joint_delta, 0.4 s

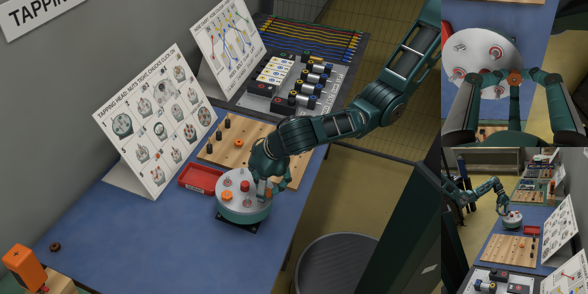R joints -104 26 76 -39 -96 -101, 38 457 97, -1 0 -100, -95 -32 1, 24, tips 0 -21 151, 18 10 151, -17 10 151. Torso joints 827. Base. Camera -535 770 846, 70 -23 -68, -32 -95 -1

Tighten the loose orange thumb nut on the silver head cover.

R501563391500369723498t500499500i501500500m499500500 B500500500
